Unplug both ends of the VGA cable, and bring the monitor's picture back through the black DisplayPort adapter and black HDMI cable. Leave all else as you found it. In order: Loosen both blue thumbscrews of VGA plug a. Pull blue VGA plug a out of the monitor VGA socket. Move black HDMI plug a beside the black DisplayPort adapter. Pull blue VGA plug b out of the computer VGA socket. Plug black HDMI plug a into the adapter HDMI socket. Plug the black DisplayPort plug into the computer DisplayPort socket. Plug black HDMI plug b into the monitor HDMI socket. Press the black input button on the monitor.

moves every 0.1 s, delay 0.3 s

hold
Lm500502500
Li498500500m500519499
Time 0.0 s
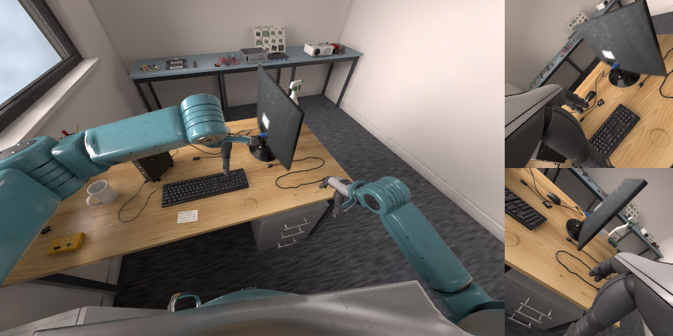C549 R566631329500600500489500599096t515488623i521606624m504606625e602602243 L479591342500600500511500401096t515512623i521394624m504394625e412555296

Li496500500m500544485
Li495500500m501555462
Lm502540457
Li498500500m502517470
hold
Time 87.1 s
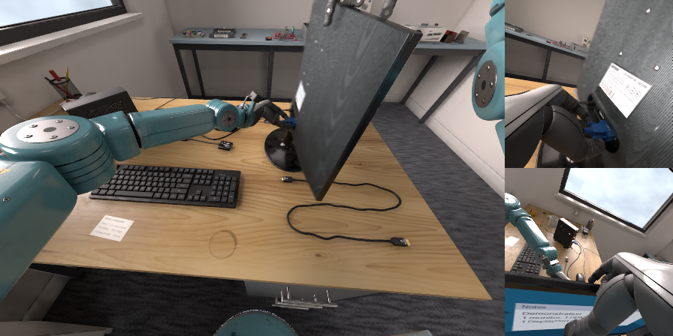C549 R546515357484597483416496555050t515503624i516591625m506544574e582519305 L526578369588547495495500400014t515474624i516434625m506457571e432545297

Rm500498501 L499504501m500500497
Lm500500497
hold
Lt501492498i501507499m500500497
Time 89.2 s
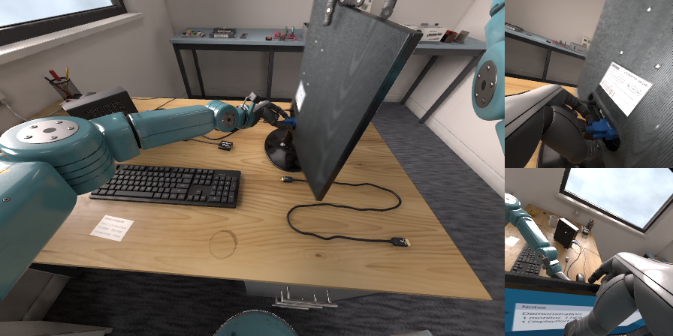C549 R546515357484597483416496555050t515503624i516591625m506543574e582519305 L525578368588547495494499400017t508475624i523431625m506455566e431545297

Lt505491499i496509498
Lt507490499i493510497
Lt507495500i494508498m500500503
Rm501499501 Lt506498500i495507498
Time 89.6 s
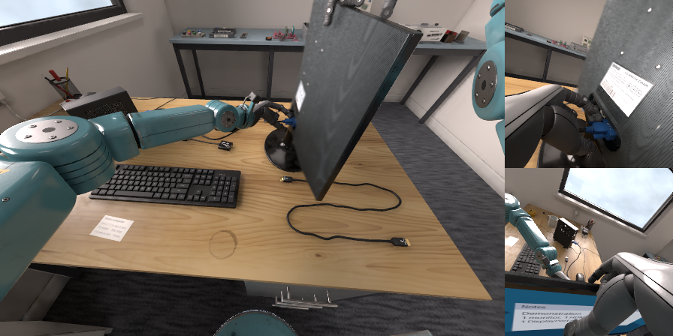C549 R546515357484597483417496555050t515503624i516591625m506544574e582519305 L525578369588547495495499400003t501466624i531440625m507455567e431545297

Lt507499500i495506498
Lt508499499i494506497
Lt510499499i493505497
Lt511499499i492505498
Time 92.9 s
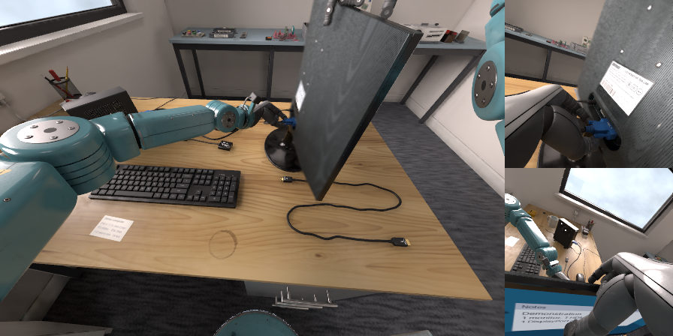C549 R546515357484597483416495555050t515503624i516591625m506544574e582519305 L525578368588548495494500400012t513472623i515434625m507456569e431545297

Rm500499501 Li501500499
Lt500499500i500501500
Lt500499500i500499500m500501503
Li500499500m499501504
Lt499502501i500498500m499501505
L502504502t499504501i500496500
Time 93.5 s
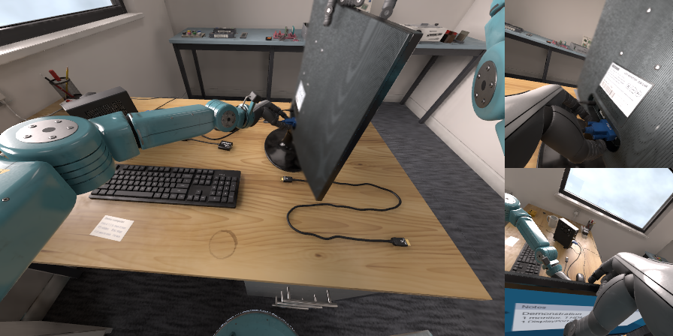C549 R546515357484597483416495555050t515503624i516591625m506543574e582519305 L525578369588547495495500400018t516476624i515430625m507457571e431545297

L502504503m500500504
Lt500502500i500498500m500499504
Lm500499505
Lm500498505
Lm500498505
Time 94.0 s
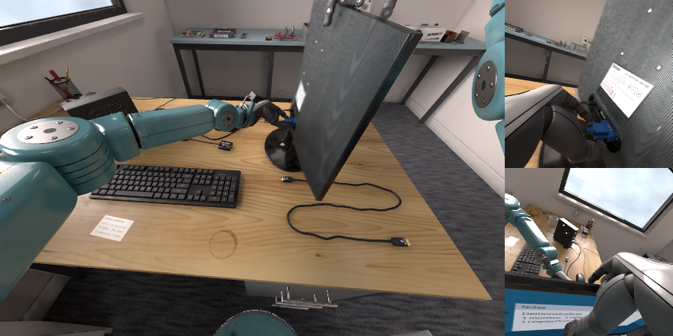C549 R546515357484597483416496555050t515503624i516591625m506543574e582519305 L525578369588547495495500400023t515480625i515426625m506458572e432546297

hold
Lm499497505
L503504505
L503504510m499497506
L503505509
Lm500499503
L501501503m500500499
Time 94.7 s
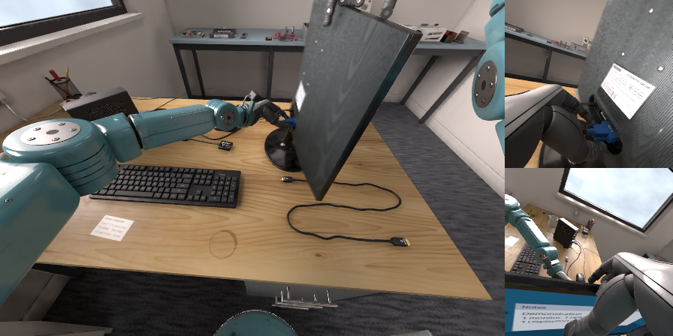C549 R546515357484597483416496555050t515503624i516591625m506543574e582519305 L525578371588547495495500400025t515482625i515426625m506456575e433548297

Lm500501498
Lt501497500m500501497
Lt501496499
L500500502m500501498
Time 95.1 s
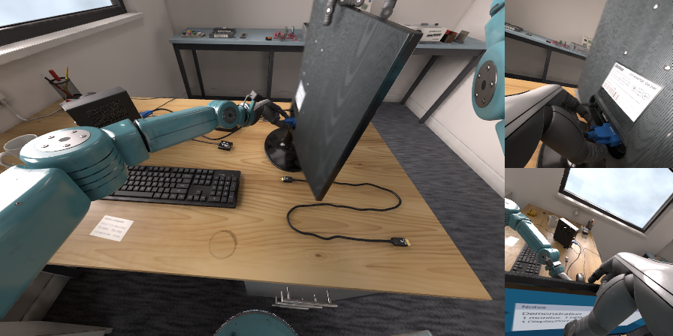C549 R546515357484597483416496555050t515503624i516591625m506543574e582519305 L526579371588547495494499400027t514483625i515426625m506456577e434549296

L500498502t501495499
L500498502
hold
Lt503495500
Rm501500501
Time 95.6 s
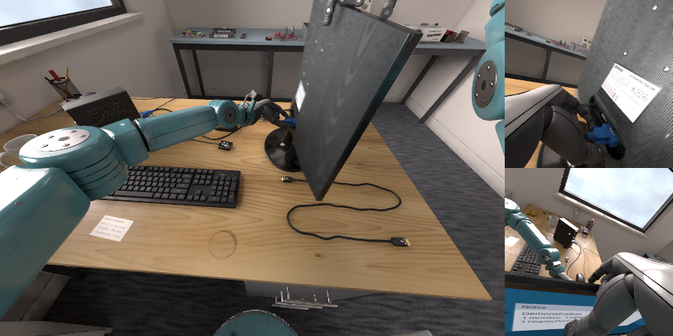C549 R546515357484597483416496555050t515503624i516591625m506543574e582519305 L526578371588547495494499400026t513482624i515426625m506457574e434549296

Lt504494500
L500498503
L500496503t505494499
hold
Rm500500501 L500497503t506493499
Lt506492499
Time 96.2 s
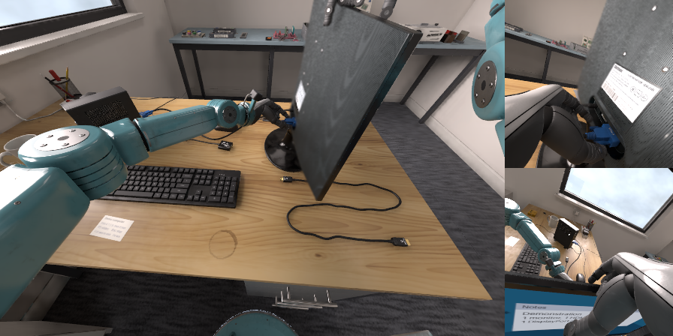C549 R546515357484597483416495554050t515503624i516591625m507544574e582519305 L526578371588547495494499400026t513482625i515426625m506457574e434549296

hold
Lt507491499
Rm500499501
L500497503t506490499
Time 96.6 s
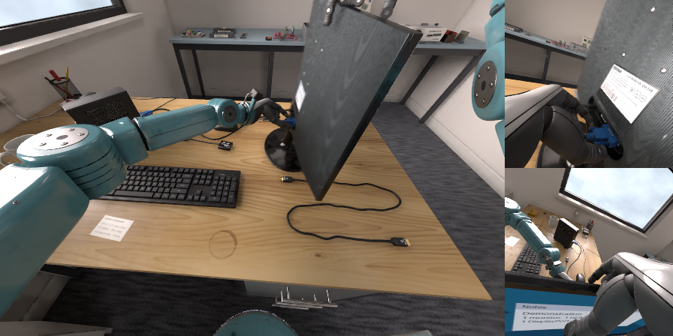C549 R546515357484597483416495554050t515503624i516591625m507544574e582519305 L526578371588547495494500400027t514483624i515426625m506457574e434548296

L500496503t506489499
L500495504
Rm499499501 Lt506488499
hold
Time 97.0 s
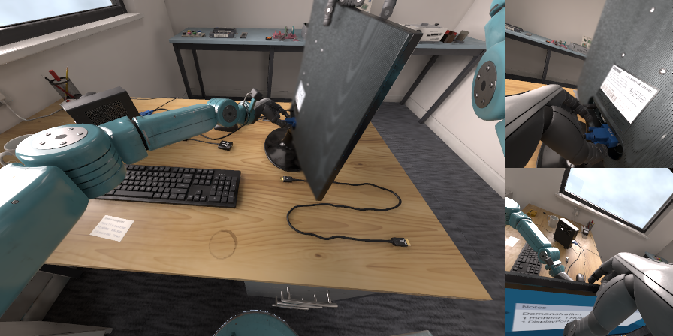C549 R546515357484597483416495555050t515503624i516591625m506543574e582519305 L526577371588547494494499400026t514483624i515426625m506457574e434548297

Lt503488498
Lt500492498
Lt499493498
L500501502t498493499
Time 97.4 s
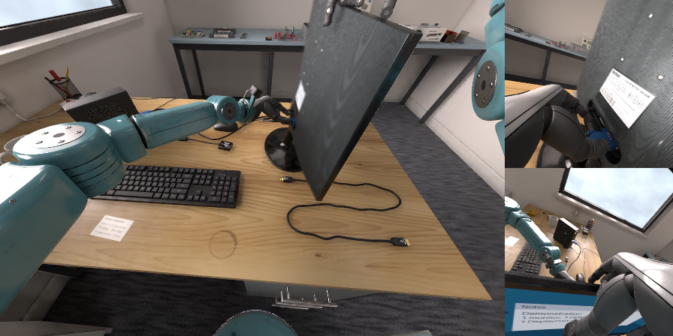C549 R546515357484597483416496555050t515503624i516591625m506543574e582519305 L526576371588547495494499400022t520478625i515426625m506457574e434548297

Rm501500501 L499500500t497494499
L498500497501499500500t496494499
L498503497503499500500t496496499e494485501
L500506497506500500500t496499500
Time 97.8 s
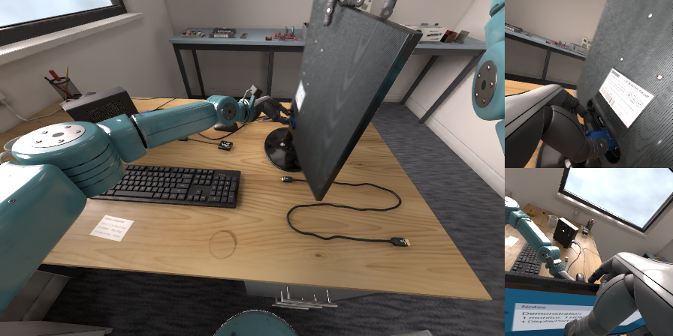C549 R546515357484597483416496555050t515503624i516591625m506543574e582519305 L526575371588547495494499400020t519477624i515426625m506457574e433547297

L502508497508501500500t497501500
Rm500499501 L501508499508501500500t496503500e509476501
L499507501t495504501e509480500
Lt495504501e504491500
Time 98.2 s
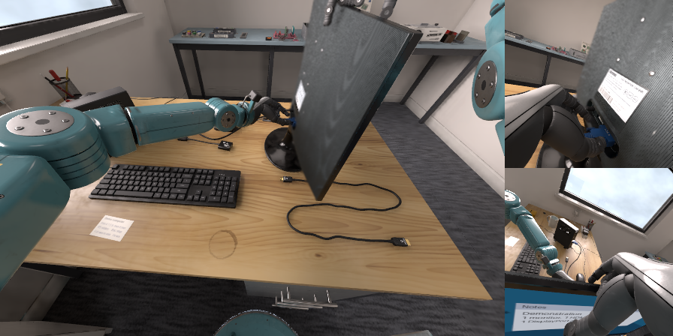C549 R546515357484597483416495555050t515503624i516591625m506544574e582519305 L526576369589546499495508400017t518473623i515426625m506457574e432540297

Le500499500
Lt501502500e500501500
Le500501500
Lt502501500m501499500e499501500
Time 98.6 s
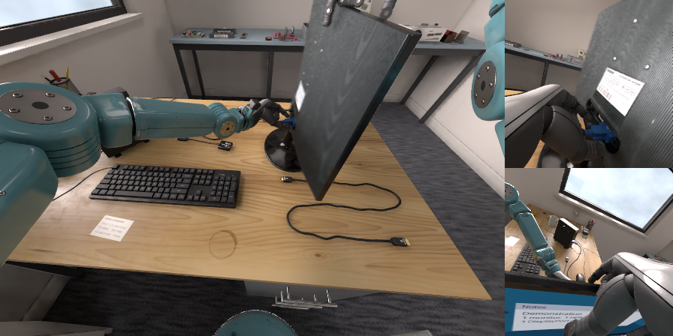C549 R546515357484597483416495555050t515503624i516591625m506543574e582519305 L525577369589546501494512401022t513479625i515426625m506457574e434535297

L500503502500500500500e499501500
Le499500500
Le500500500
Le500501500
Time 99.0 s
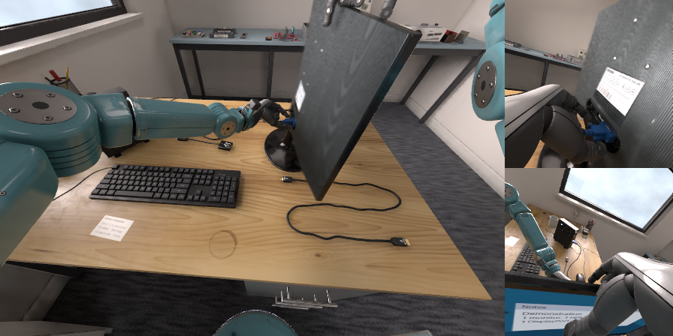C549 R546515357484597483416495555050t515503624i516591625m506543574e582519305 L525577369588547501494512401024t515480624i515426625m507456574e434535297

Lm499500500e500501500
Le499501500
Lm499500501e499501500
Le499501500
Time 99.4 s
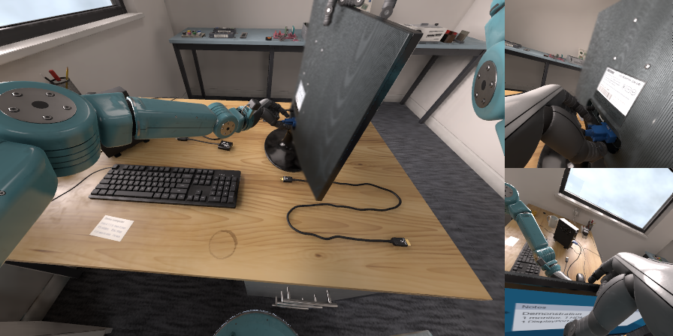C549 R546515357484597483416496555050t515503624i516591625m506543574e582519305 L525577369588547501494512401024t515480624i515426625m507456574e434535297

Le499501500
Lm500500501e500501500
Rm501499502 Lt500497500i500503500e500500500
Lt500495500i500505500m501500500e500501500
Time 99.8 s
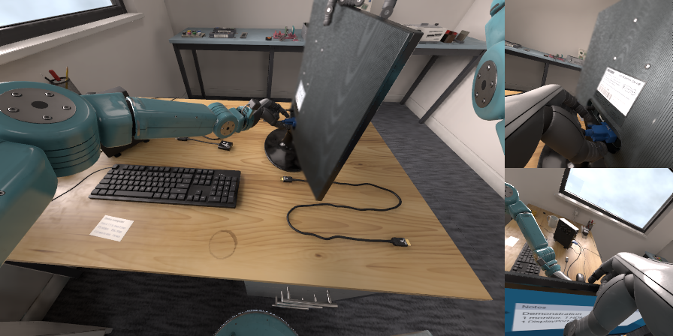C549 R546515357484597483416495555050t515503624i516591625m506543574e582519305 L525577369588547501494512401024t515480624i515426625m506456574e434535297

Lt500495500i500505500e499501500
Rm500500501 Lt500495500i500505500e499501500
Lt500501500i500505500m499500500e500501500
Lt500501500i500505500e500500500
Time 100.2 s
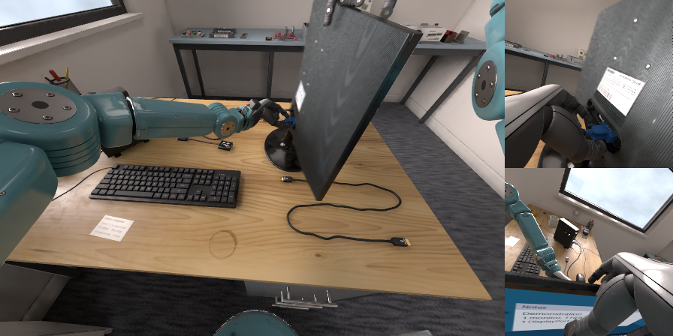C549 R546515357484597483416496554049t515503624i516591625m507543574e582519305 L525577369588547501494512401018t515477625i515430626m507457574e434535297

Li500505500e500501500
Lt501497499i500502499e500501500
Lt502484497i502514496m500500498e500500500
Lt503472491i504525490m500500497e500501500
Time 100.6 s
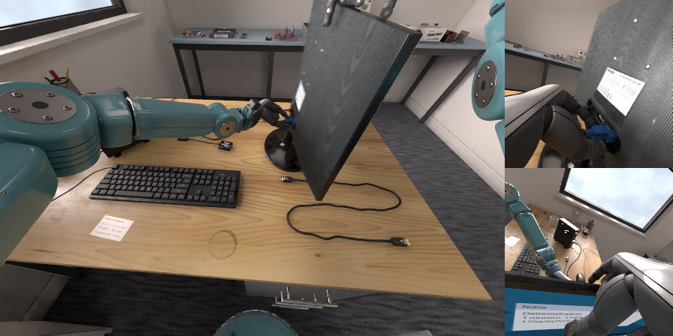C549 R546515357484597483416496554050t515503624i516591625m506543574e582519305 L525577369588547501494512401017t515478625i515435626m506457574e434535297

Lt504465487i506533485m500500497e499501500
Lt504466487m500500497e499500500
Lm500500497e499500500
Lm500500497e498499500
Lt507470488m500500497e498499500
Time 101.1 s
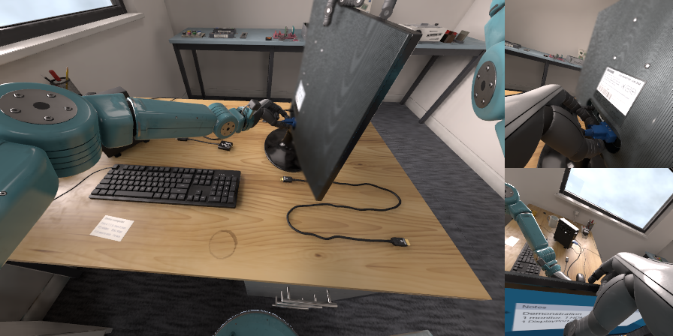C549 R545515357484597483416495554050t515503624i516591625m506543574e582519305 L525577369588547501494512401011t511473624i516437625m506456572e434535297

Le498499500
Rm500500501 Lt507470488i506531485m500500497e497499499
Le497499499
L500498500499500499500e496502500
